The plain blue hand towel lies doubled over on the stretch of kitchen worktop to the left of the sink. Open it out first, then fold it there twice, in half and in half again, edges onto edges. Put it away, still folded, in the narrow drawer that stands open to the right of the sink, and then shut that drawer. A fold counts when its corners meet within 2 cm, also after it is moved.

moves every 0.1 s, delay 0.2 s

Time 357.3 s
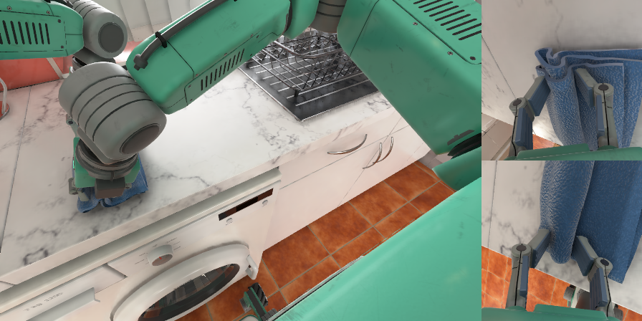C549 R439578303447584510578544545050e534511345 L417578341462590479578543545051e410507274

R493499496501500498500 L494498495501500498500
R493497496 L493497495
R493497496 L494497495
R495498497 L495498496
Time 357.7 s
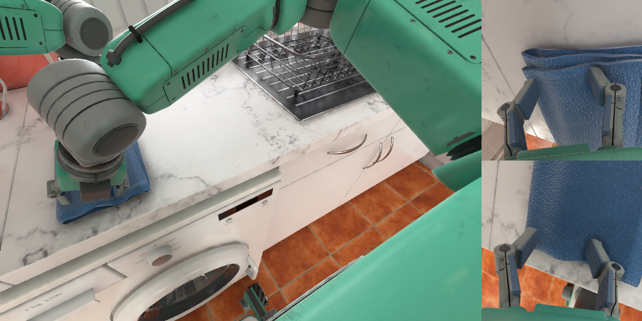C549 R436577301449586511579541546064e531510343 L415577339465591481579540545064e407505272

R498499498
hold
hold
hold
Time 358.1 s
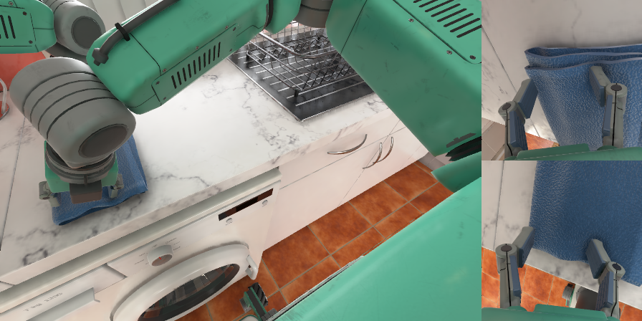C549 R435577301450586511579541546066e529509342 L414577338465592481580540545066e405504271

R499492499502500496500 L500491499502500497500
R499483499504500492500 L499483498504500493500
R498474498507500487500e484478483 L499474497507500487500e475491484
R499471498509499484497e481478480 L497471496509501484505e468493479
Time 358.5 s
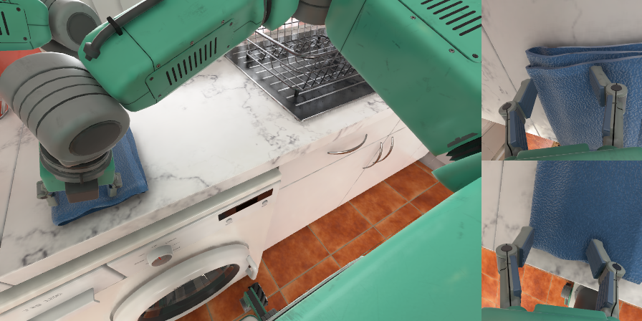C549 R435574300454588513581535547066e527506339 L413574338469593483581536546066e403502269

R501473502508491483497e487486486 L485473490508503486500
R505480508505482484496 L473480483505506489509
R507482513503476485500 L466481480503507491500
R508482515503473485500 L465481478503508492505
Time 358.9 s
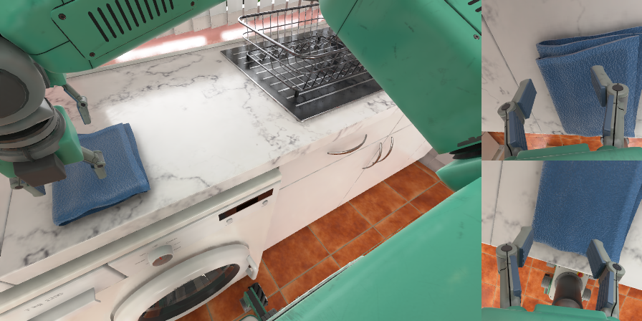C549 R435564302473594518580511559063e523500334 L408564335487599494588514545075e389498258

R508482516504473484500e497502499 L466481476503508493500e467502466
R508484517504473484500e495505500 L467482474503509493507e469505466
R506489521502471487500e498508503 L470485471502510495500e472504467
R504492526499470491497e504510508 L474486467501512497509e477501466
